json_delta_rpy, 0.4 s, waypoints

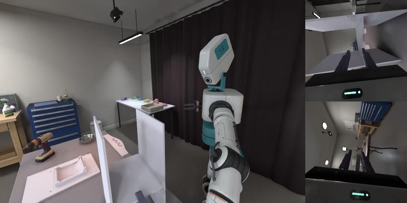R 356 -643 273, 87 49 0, 0 0 -100, 36. L 334 616 239, 74 -66 -10, -9 4 -99, 47. Base. Camera 133 941 703, 38 -90 -22, -92 -38 -3

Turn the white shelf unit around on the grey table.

{"right": {"position": {"x": -0.2, "y": -0.6, "z": 0.4}, "rotation": {"roll": 0.4, "pitch": -0.8, "yaw": 0.0}}, "left": {"position": {"x": -19.2, "y": -15.5, "z": -46.5}, "rotation": {"roll": -2.6, "pitch": -5.3, "yaw": 3.6}, "grip": 0.31}, "base": {"forward": 0.0, "left": 0.1, "turn_left": 0.0}}
